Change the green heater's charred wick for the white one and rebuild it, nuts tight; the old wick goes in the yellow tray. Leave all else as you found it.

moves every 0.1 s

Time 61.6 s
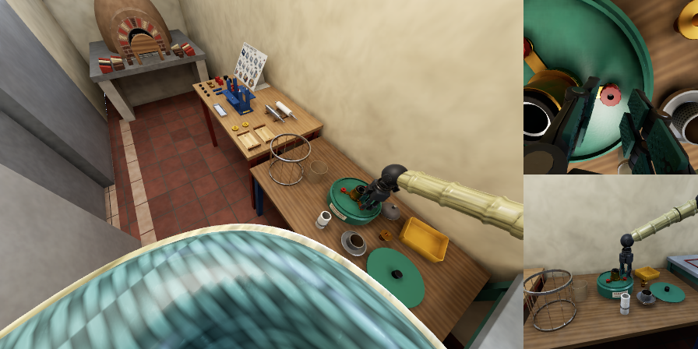C553 R635690351500600500475500403035e667575252

R500517501e498512503
R499515500e498511503
R499513499e498509503
Re499506501
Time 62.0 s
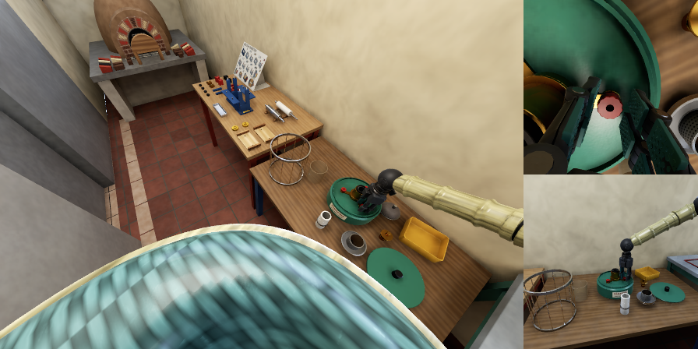C553 R635697351500600500475500403035e666579253

R499502501500500500480
hold
hold
hold
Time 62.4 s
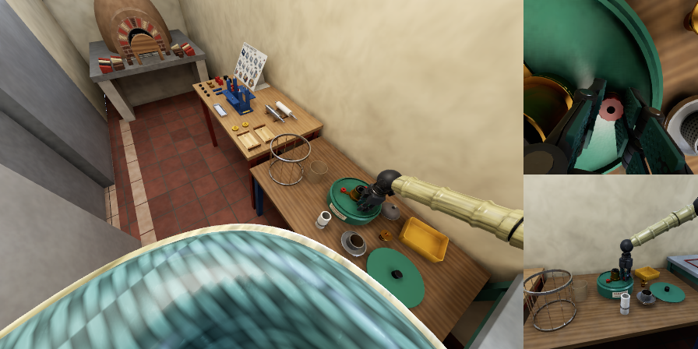C553 R635698352500600500475500403023e666580253

R500500500500497500500
R500500500500479500500
R500500500500460500500e500499500
R500500500500452500500
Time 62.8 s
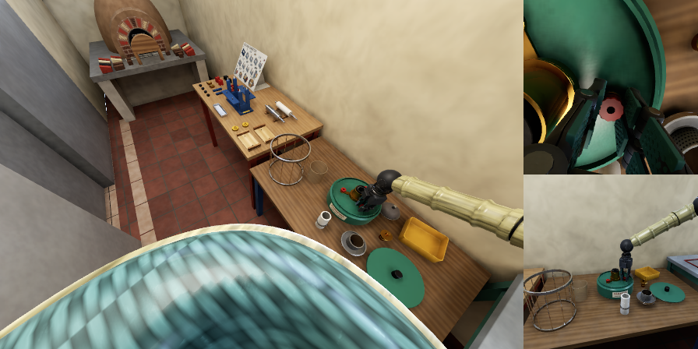C553 R635698352500600500506500400023e666580253

R500500500501451500500e500498501
R500500500501451500500e500499501
R500500500501451500500e501499498
R500500500501451500500e500499500
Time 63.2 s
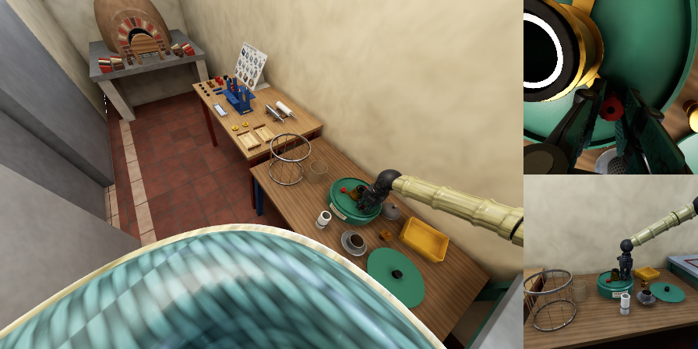C553 R635697351500600500572500431023e666578254

R500500500501451500500e500499500
R499500500501450500500e500499501
R499500500501451500500e500499501
R499500500500451500500e500500500
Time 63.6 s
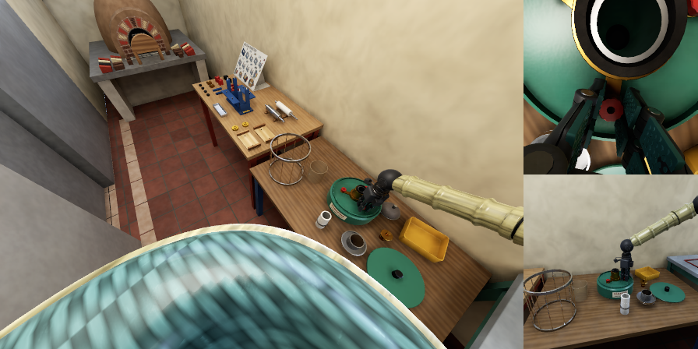C553 R635697351500600500600500498023e665577254

R499500500500451500500
R499500500500451500500e500500500
R499500500500451500500
R499500500500451500500e500500500
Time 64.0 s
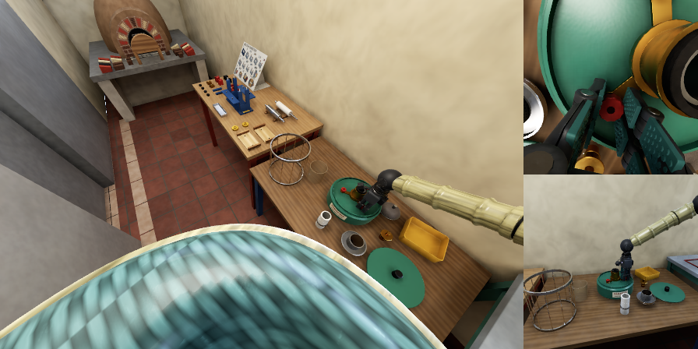C553 R635697352500600500574500567023e665577255

R499500500500451500500
R499500500500450500500e500500500
R499500500500450500500
R499500500500450500500e500502499
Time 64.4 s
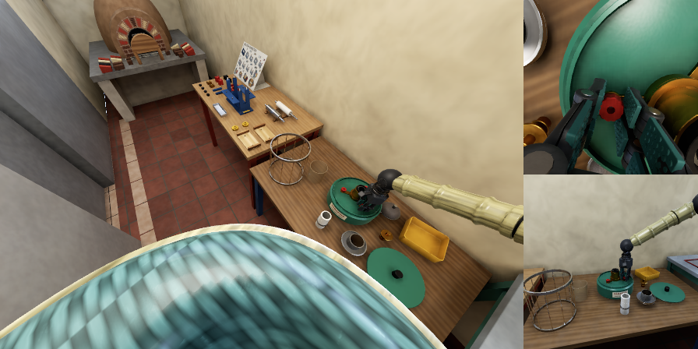C553 R635697352500600500509500600023e665576255

R499500500500450501500
R499500500500451501500e500500500
R499500500500451500500
R499500499500450500500e501500498
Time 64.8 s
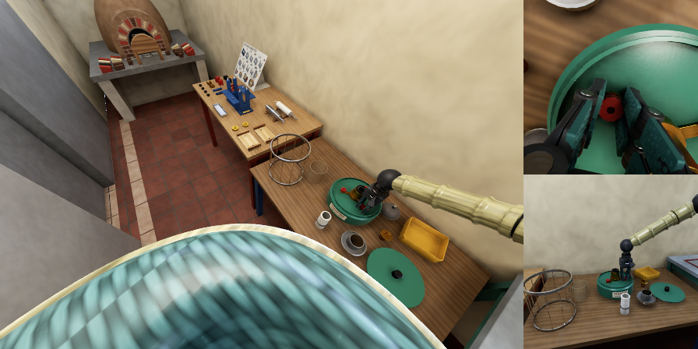C553 R636697352500600499439500579023e665576255

R499500499500448500500
R499500499500448500500e500501500
R499500499500450500500
R499500499500466501500e500501500
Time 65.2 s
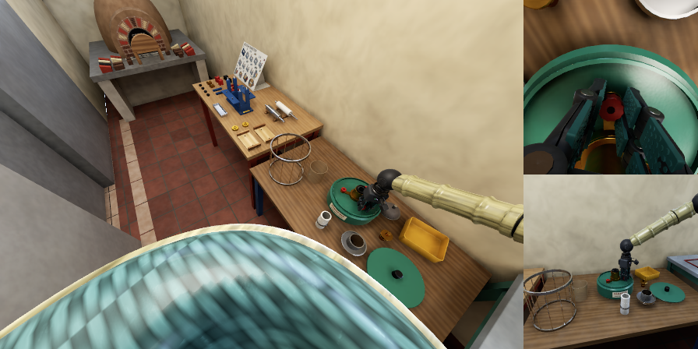C553 R635697352500600500401501513022e665576255

R499500499500486501500
hold
hold
R498500497500522500510e502502495
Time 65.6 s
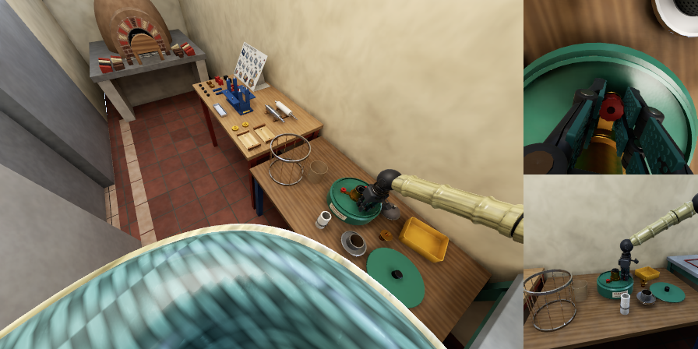C553 R635697352500600500400500500022e665576255

R497500494500542500500
R496500494500550501500e502500496
R497499499500550501500e501502498
R498499502500549500500e500503500
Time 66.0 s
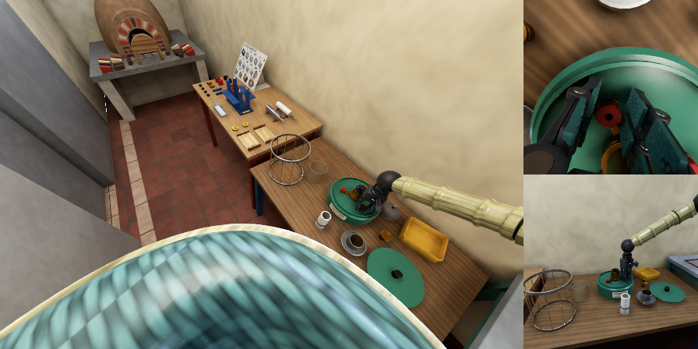C553 R634697350500600500423500564033e666576254

R501500503500550500500
R503500503500551500500e499502502
R504499502500552500500
R505500500500551500500e501503498
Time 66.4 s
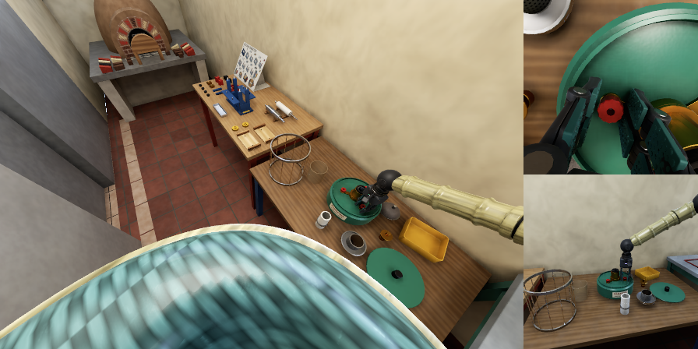C553 R635697351500600500489500599033e665577255

R505500499500551500500e502504495
R503500498500551500500e502502495
R501499498500551500500
R498500497500551500500e501500498
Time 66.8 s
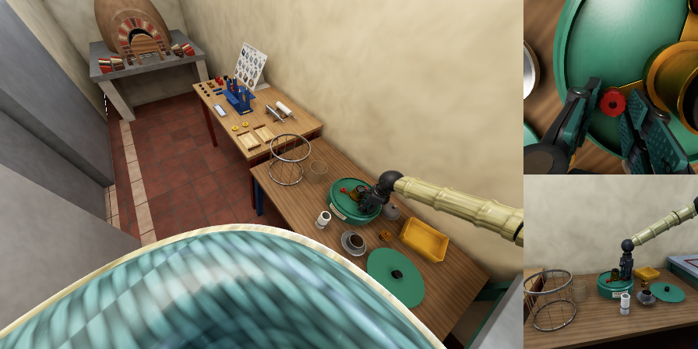C553 R637697351500600500562500578033e666577253

R497499499500550500500
R497500498500549501500e501502498
R497499499500549501500e501503498
R497500499499549500500e500504499
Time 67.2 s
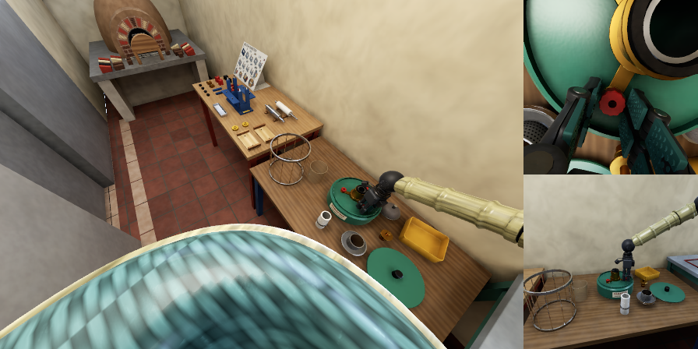C553 R636697350500600501599500515033e666577252

R497500501499549500500
R496500501500549500500e499502502
R497500502500549500500e500504499
R498499502500549500500
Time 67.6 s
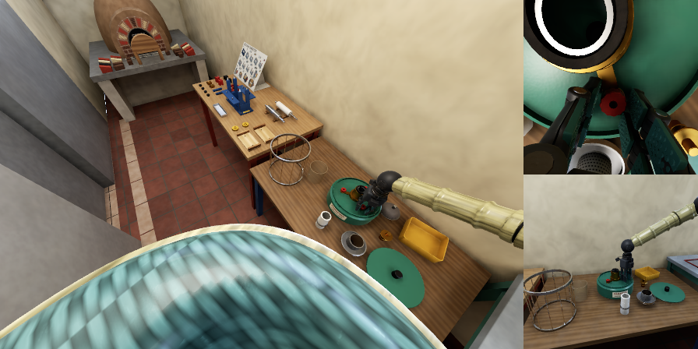C553 R635697350500600500582500443033e666579252

R499500502500549500500e499502502
R501500503500550500500
R503500503500551500500e500503500
R502499502500551500500e500503500
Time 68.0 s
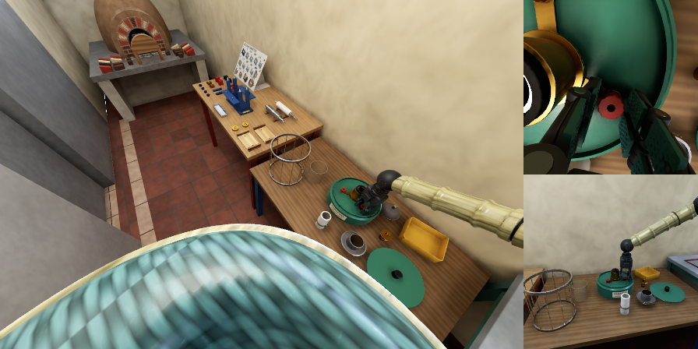C553 R635697351500600500521500402033e666579253

R501500500500547500500e501504497
R501499501500528500500
R500500500500504500482
R500500500500477500500
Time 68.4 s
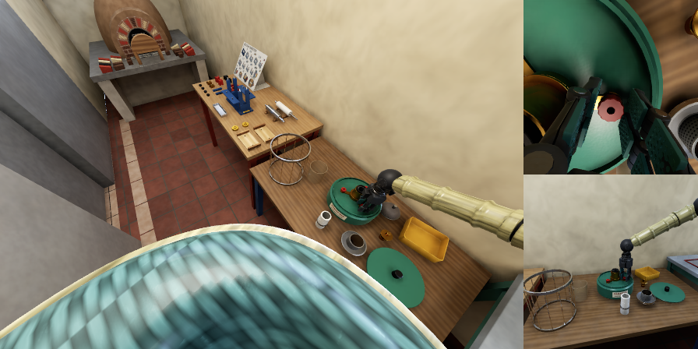C553 R635697352500600500479500402032e666580253

R500500500500457500500e500498500
R499500500500450500500e500502499
R499500500500450500500
R499500500500449500500e500498500
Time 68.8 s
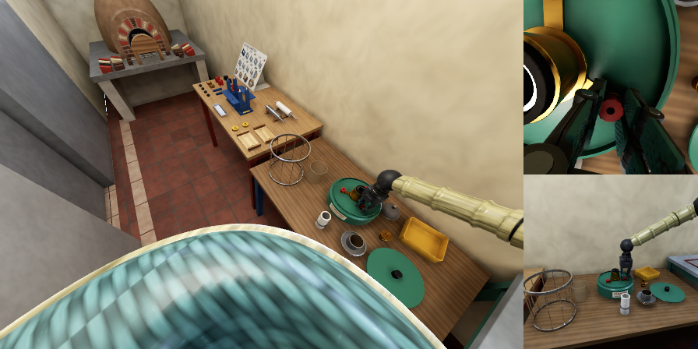C553 R635698352500600500547500412022e665580253

R499500500500449500500
R500500500500448500500e500499500
R500500500500448500500
R500500500500449500500e500498500
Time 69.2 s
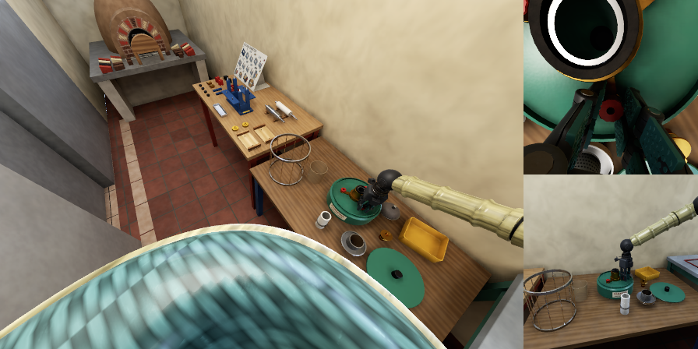C553 R635697352500600500596500471022e665579254

R500500500501448500500e501500498
R500500500501448500500
R500500500500449500500e500499500
R500500500500449500500
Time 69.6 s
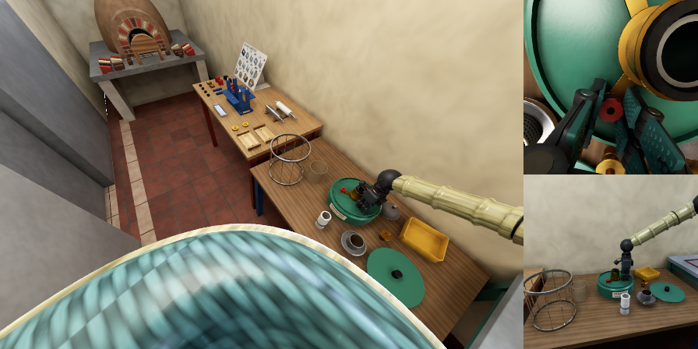C553 R635697352500600500588500547022e665578254

R500500500500450500500e500500500
R500500500500449500500
R500500500500449500500e500500500
R500500500500449500500
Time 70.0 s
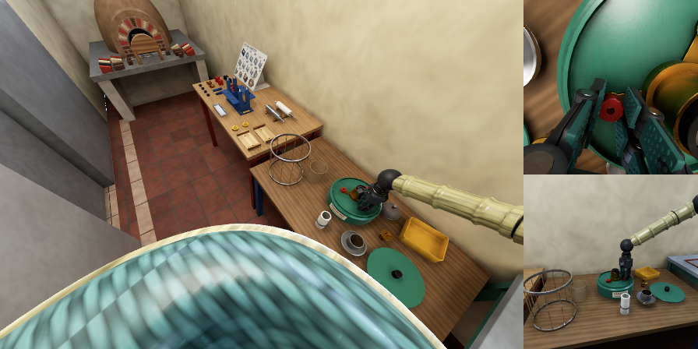C553 R635697352500600500530500595022e665577254

R500500500500449500500e500500500
R500500500501449500500
R500500500501448500500e500500500
R500500500500449500500e500501500
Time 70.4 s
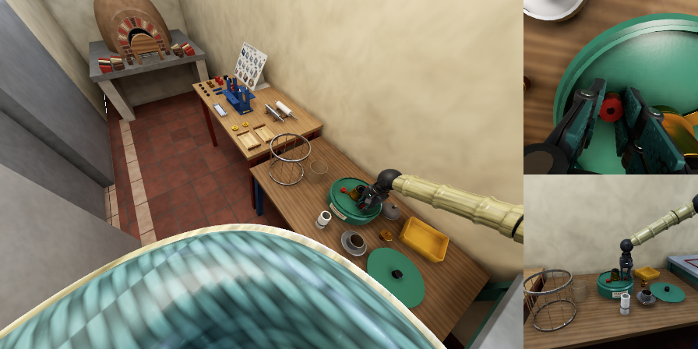C553 R635697352500600500455500589022e665577255

R500500500500449500500e500501500
R500500500501449500500e501500498
R500500500501448500500e500499500
R500500500500449500500e500501500
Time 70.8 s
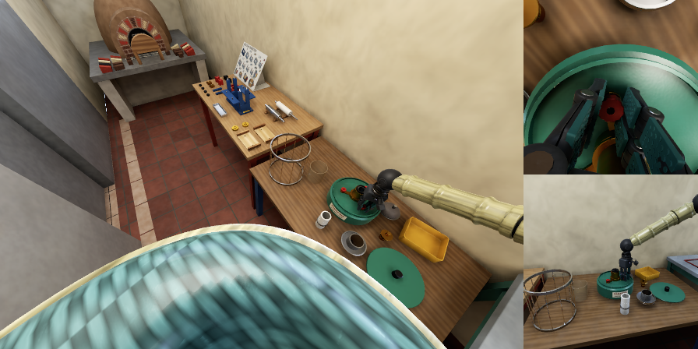C553 R635697351500600500405500531022e665577255

R500500500500466500500
R500500500500486500500
hold
hold
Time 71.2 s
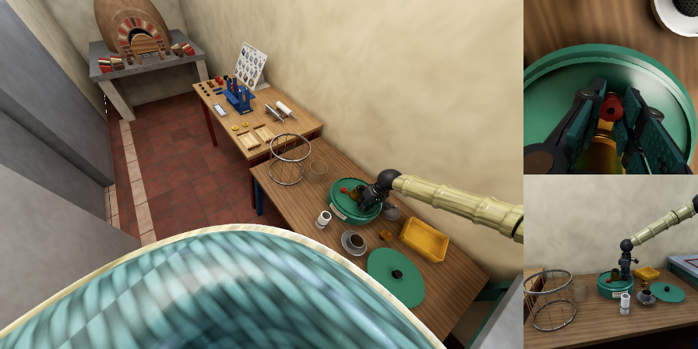C553 R635697351500600500400500501022e665576255

R499500498500521500510
R498500495500541500500e502500496
R496500495500549500500e502503495
R497499499500550500500e501502497
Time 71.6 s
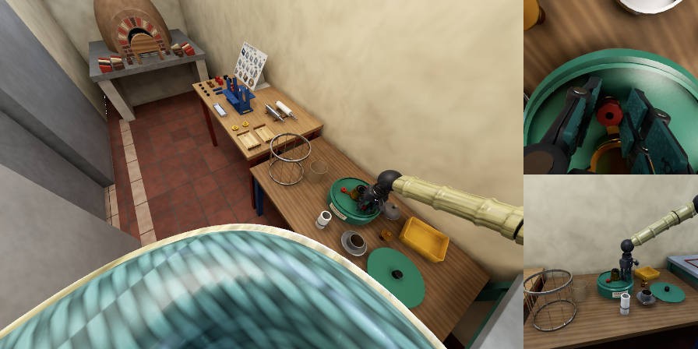C553 R635697350500600500412500548033e666577254

R498499502500550500500
R499501503500551500500e499502502
R502499503500550500500
R504500501500552500500e501503497
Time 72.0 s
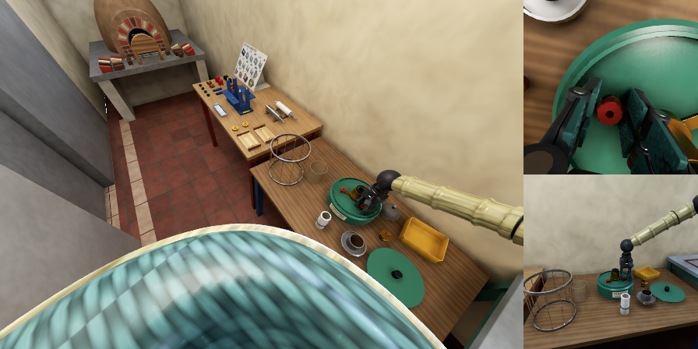C553 R635697351500600500470500595033e665577254

R505499501500553500500e501502498
R505501499500551500500e502502495
R504499498500550500500e502501496
R501499497500551500500e502501496
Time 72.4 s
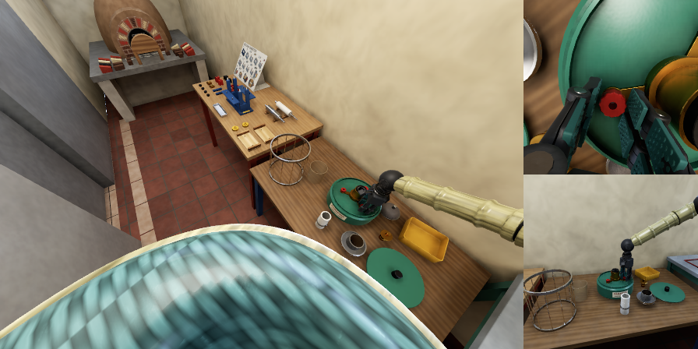C553 R637697351500600500546500589033e666578253

R498499498500551500500
R497500499500550500500e500500500
R496500499500550500500e500502500
R496500498500550500500e500502500
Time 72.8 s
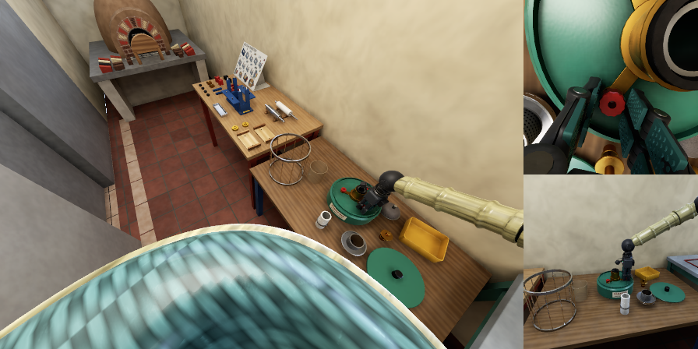C553 R636697350500600500595500531033e666578252

R497499499500550500500e500501500
R497500501500550500500e500503499
R497500501500551500500
R498500502500551501500e499503502
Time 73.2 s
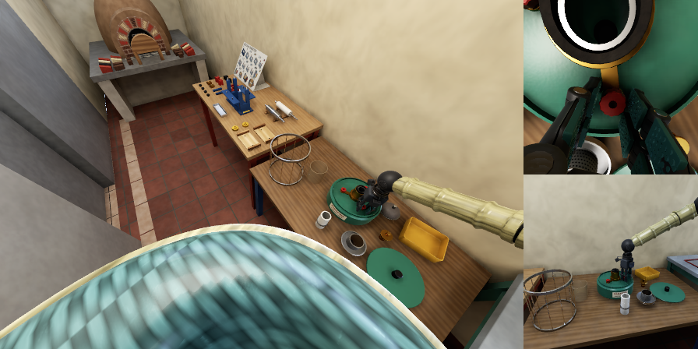C553 R635697350501600500590500456033e666578252

R498500502500550501500e500505499
R499500502500551500500
R502499503500551500500e499504502
R503499504500552500500
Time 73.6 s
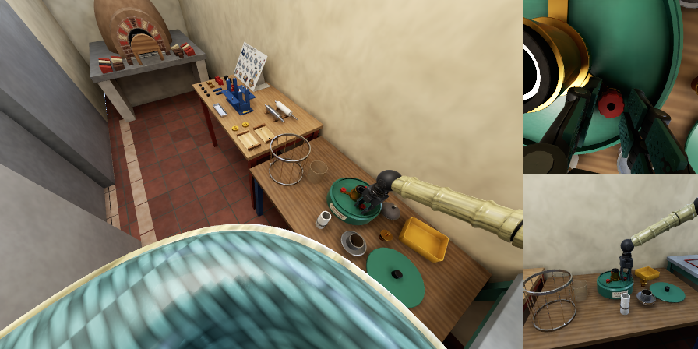C553 R635697351500600500534500406033e666580252

R502500501500552500500e500505499
R501500500500550500500
R500501500500535500500
R500500501500515500483
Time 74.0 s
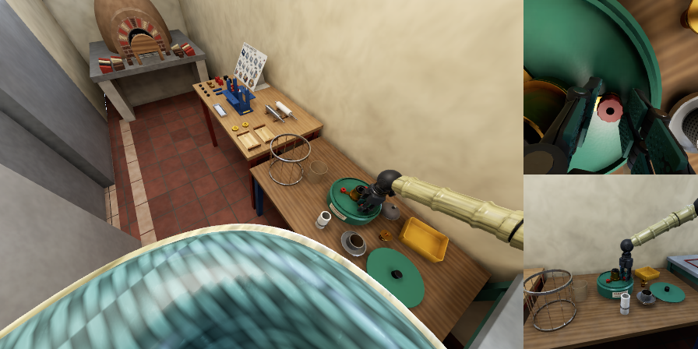C553 R635697352501600500467500406033e666581253

R500500500500488500500e500502500
R500499500500463500500e501500498
R500499500500451500500e500498501
R500499500500449500500e500499500
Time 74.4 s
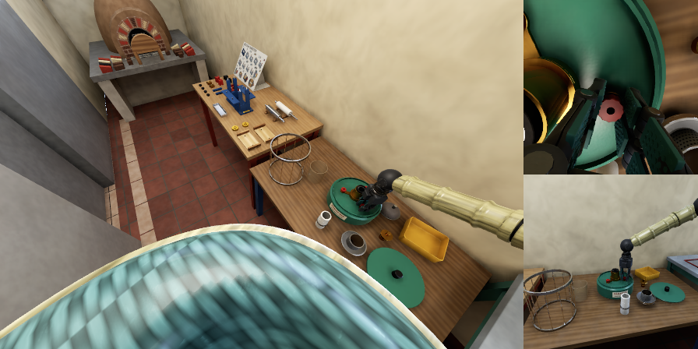C553 R635697352500600500508500400023e666580253

R500499500500448500492
R500499500500449500500e500498500
R500499500500449500500
R500499500500449500500e500499500
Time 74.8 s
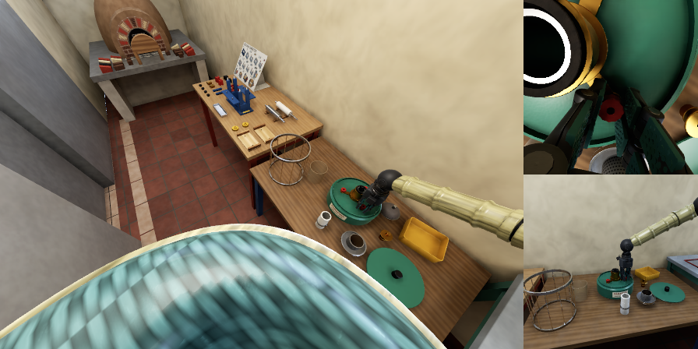C553 R635697352500600500576500435023e666579253

R500499500500449500500
R500499500500449500500e500499500
R500499500500448500500
R500499500501448500500e500498501
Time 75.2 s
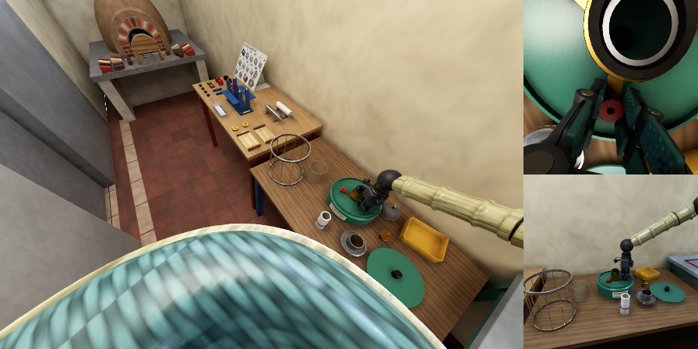C553 R635697352500600500600500507023e666579253

R500499500501448500500e501500498
R500499500500449500500
R500499500500449500500e500498500
R500499500500449500500
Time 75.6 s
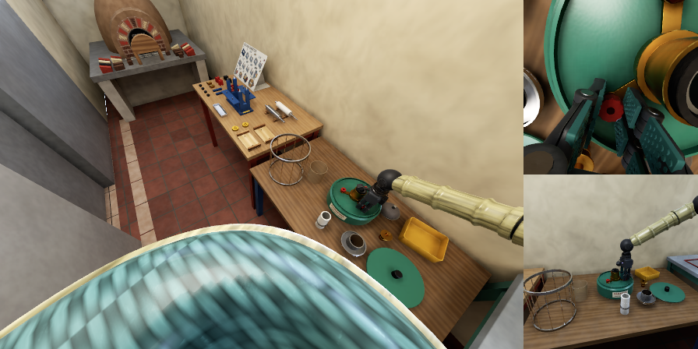C553 R635697352500600500565500576023e665578254

R500499500500449500500e500499500
R500499500500449500500
R500499500500449500500e501500498
R500499500500449500500
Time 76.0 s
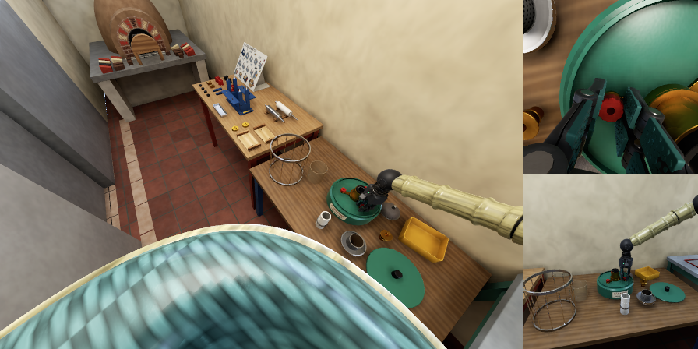C553 R635697352500600500493500600023e665577254

R500499500500449500500e500499500
R500499500500449500500
R500499500500449501500e500498500
R500499500500449500500e500501500
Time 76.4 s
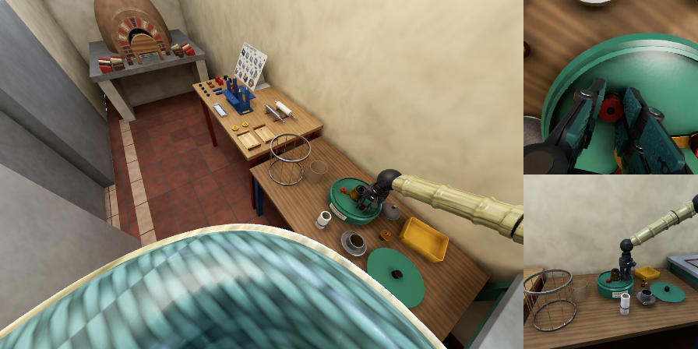C553 R636697352500600500425500566023e665577255

R500499500500448500500
R500499500500458501500e500500500
R500499500500479500500
hold
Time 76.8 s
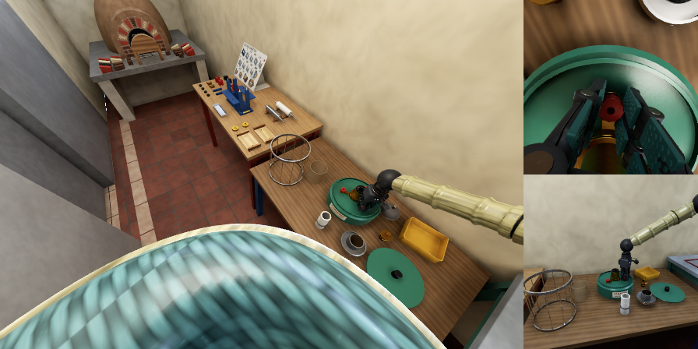C553 R635697351500600500401500515023e665577255

hold
R498499497500520500510e502501496
R497499495500541500500
R496499495500549500500e501500498
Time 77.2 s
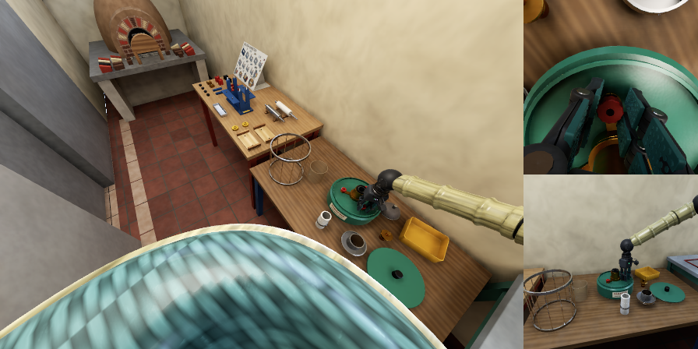C553 R635696350500600500410500543033e665576254

R497499499500551500500e501502497
R498501502500552501500
R501501503500551500500e499502502
R504499503500551500500e500503500
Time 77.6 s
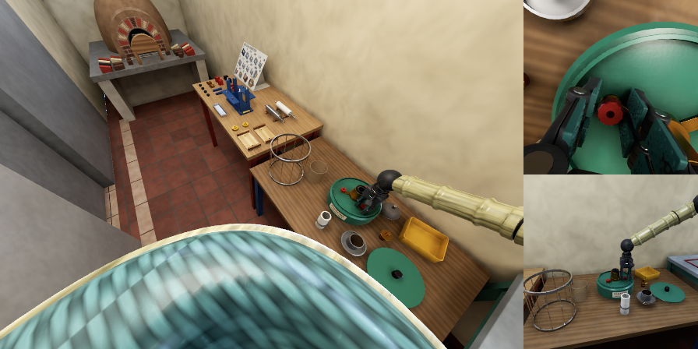C553 R635697351500600500466500594033e665577254

R505500500500551500500e501503498
R506499499500552500500e501502498
R504499499500550500500e501501498
R500500498500550500500e501501498
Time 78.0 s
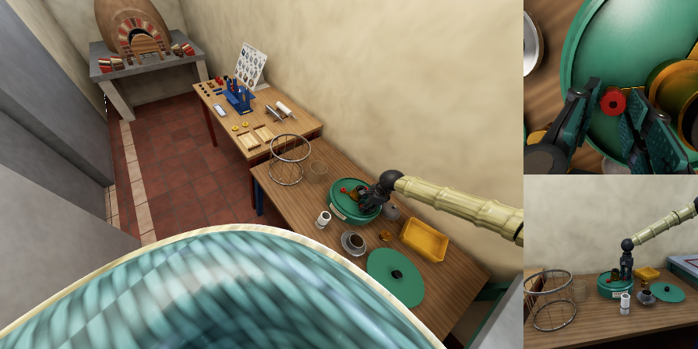C553 R637697351500600500542500591033e666578253

R498500497500549500500
R498499498500548500500e501500498
R497500499500549500500e501502497
R497501499500549500500e500504499
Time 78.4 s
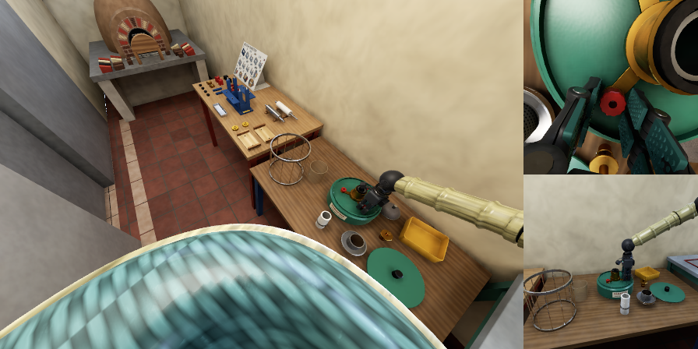C553 R636697350500600500593500538033e667578252

R497499500500549500500
R497500500500550500500e500501500
R497500500500549500500e500503500
R497500501500549501500e500505499
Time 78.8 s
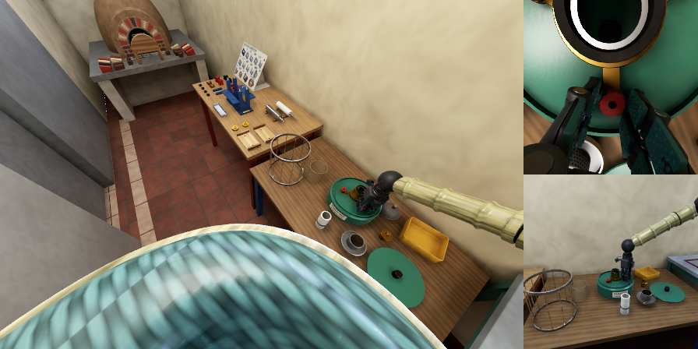C553 R635697350501600500594500465033e667579252

R498499502500550501500
R498500502499551500500e499504501
R500500503499552500500
R503500503500552500500e500505499
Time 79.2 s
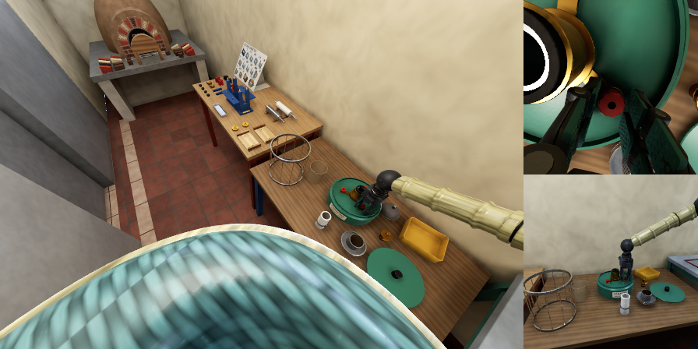C553 R635697351500600500543500410033e666580252

R504499503500551500500
R501500501500551500500e500502500
R500499501500545500500
R500500500500525500500e501502497
